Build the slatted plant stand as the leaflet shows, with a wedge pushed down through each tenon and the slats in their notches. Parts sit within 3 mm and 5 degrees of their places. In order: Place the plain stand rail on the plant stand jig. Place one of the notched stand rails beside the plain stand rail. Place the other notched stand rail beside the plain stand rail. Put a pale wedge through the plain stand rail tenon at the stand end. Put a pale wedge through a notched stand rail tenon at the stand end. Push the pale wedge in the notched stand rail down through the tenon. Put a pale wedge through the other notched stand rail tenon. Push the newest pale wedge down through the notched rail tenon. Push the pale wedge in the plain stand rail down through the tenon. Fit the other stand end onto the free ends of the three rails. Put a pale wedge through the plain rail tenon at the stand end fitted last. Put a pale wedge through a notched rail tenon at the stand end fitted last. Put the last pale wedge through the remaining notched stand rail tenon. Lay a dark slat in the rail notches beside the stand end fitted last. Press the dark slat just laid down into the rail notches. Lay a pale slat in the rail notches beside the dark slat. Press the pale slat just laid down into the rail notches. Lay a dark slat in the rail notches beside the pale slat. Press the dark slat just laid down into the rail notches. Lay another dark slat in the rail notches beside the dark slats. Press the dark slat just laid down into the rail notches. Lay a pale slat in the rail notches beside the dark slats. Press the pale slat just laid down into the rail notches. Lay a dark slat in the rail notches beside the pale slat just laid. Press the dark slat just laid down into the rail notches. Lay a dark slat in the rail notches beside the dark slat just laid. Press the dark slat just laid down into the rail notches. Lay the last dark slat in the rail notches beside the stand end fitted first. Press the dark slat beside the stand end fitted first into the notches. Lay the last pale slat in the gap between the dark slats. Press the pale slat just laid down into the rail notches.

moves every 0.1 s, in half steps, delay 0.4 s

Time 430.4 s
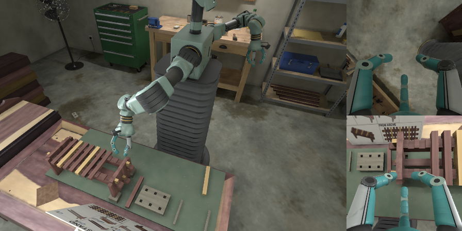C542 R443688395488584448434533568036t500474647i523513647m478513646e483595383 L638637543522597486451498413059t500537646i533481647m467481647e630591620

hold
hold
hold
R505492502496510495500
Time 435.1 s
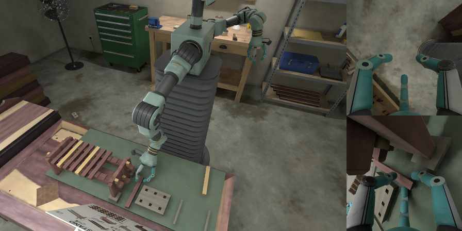C542 R462729382461573444541568561036t500474647i523513647m478513646e477621388 L638632543522597486451498413059t500537646i533481647m467481647e630587620

Rt500501499i494498497m505498497
Rt500503497i489496494m510496494
R503496512t500506496i485493493m514493493
R507494525i485494492m515494493
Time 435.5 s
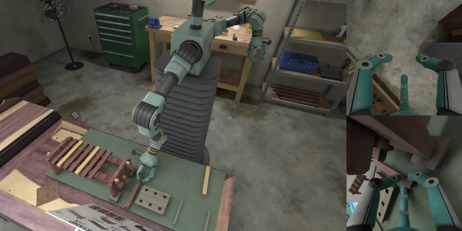C542 R462729382462573444541568561017t500487647i516507649m483508648e477621388 L638632543522597486451498413059t500537646i533481647m467481647e630587620

R512494543
R517494556
R520496566
R520496567
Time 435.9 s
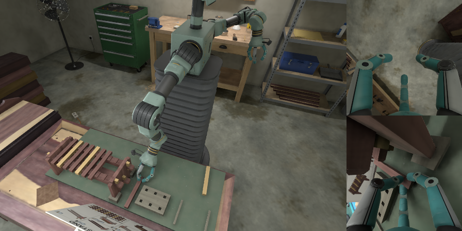C542 R463729383462573444541568561011t500492643i515505646m483505646e477622389 L638632543522597486451498413059t500537646i533481647m467481647e630587620

R520498567i487497494
R520498567
R520498567
R522498567
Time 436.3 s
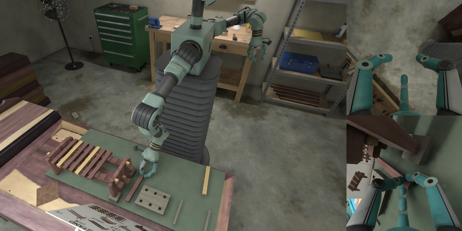C542 R466728391462573444541568561010t500493643i514504646m483505646e475626391 L638632543522597486451498413059t500537646i533481647m467481647e630587620

R520498567
R522498567i486498494
R520498566
R520498561m516497493
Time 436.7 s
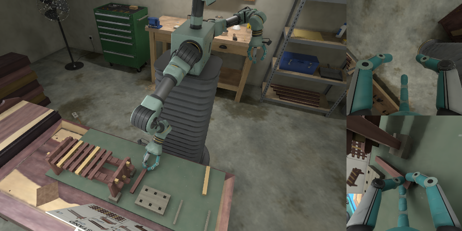C542 R469728402461573444541568561010t500493643i514504646m483505646e473632395 L638632543522597486451498413059t500537646i533481647m467481647e630587620

R515502550
R511504536
R505504522
hold
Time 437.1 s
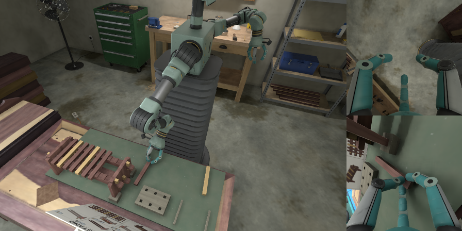C542 R473728413462573444541568561010t500493643i514504646m483505646e470640400 L638632543522597486451498413059t500537646i533481647m467481647e630587620

hold
Rm516498493
hold
hold
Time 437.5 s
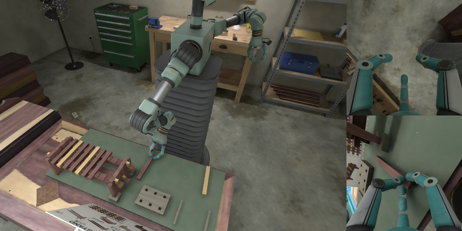C542 R475729419461573444541568561010t500493643i514504646m483505646e469644404 L638632543522597486451498413059t500537646i533481647m467481647e630587620

hold
Rt500500499i486498494
hold
R497498499
Rt500501500
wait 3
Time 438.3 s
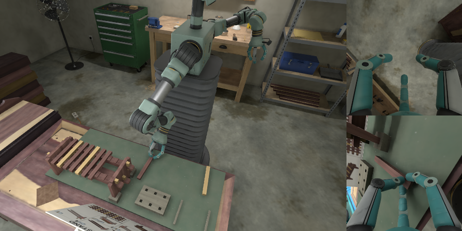C542 R475729419461573444541568561010t500493642i514504646m483505646e469644404 L638632543522597486451498413059t500537646i533481647m467481647e630587620

Ri492499497m509499496
Ri499500500m501500500
Rt500498500i501501500m499501500
Rt500497500i502501500m498501500
Rt500495500i503502499m497502499
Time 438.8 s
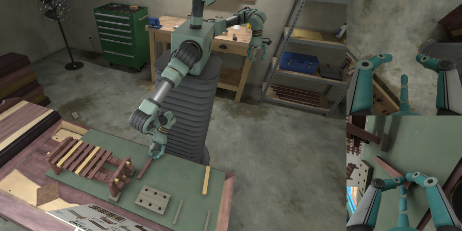C542 R474729419462573444541568561010t500493643i515504646m483505646e469643404 L638632543522597486451498413059t500537646i533481647m467481647e630587620

Rt500490502i505504500m495504500
Rt500488503i505506500m495505500
Rt500489503m498504501
Rt500493502i502504500m500503500
Rt500496501m501502500
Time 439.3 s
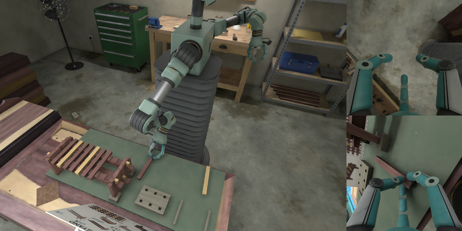C542 R474729419462573444541568561018t500489643i518506646m480507646e469643404 L638632543522597486451498413059t500537646i533481647m467481647e630587620

R502492504t500494501i504503501m497503500
R506476508
R508464514500496500500t500496500i503502500
R509460516505488502500m499501500
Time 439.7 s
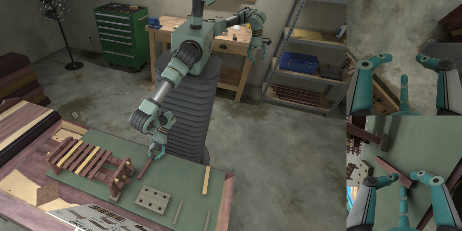C542 R474729419462573444541568561033t500476646i522512646m477512647e469643404 L638632543522597486451498413059t500537646i533481647m467481647e630587620

R505468511511476504500
R497478497518460507500
R489488485525448507500
R484494474528438510500
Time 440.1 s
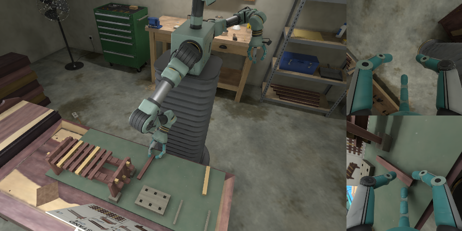C542 R476725420462573444540568561042t500471647i525514647m474514647e468642404 L638632543522597486451498413059t500537646i533481647m467481647e630587620

R484496472530436509500
R484496472531434511500
R482496473533434510500
R482496473533434510500
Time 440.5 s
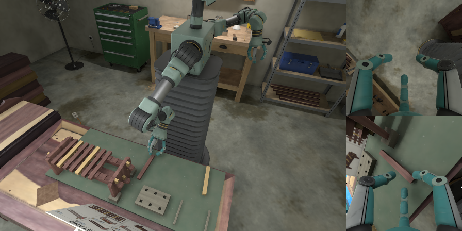C542 R476722420472578444523562575043t500471647i526515646m474515647e470636398 L638632543522597486451498413059t500537646i533481647m467481647e630587620

R482494473533434510500e516420467
R484494472533434510500
R484494472531432511500
R486494471533432510500
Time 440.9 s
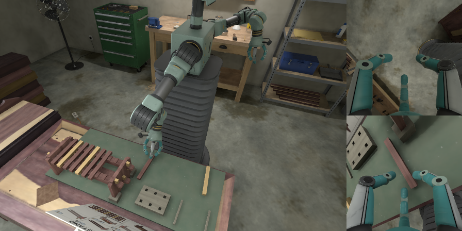C542 R474722415487586451488548587043t500471647i526515647m474515647e475624391 L638632543522597486451498413059t500537646i533481647m467481647e630587620

R486494471533432510500
R485494470533434510500
R486496471531434511500
R486496471531434511500
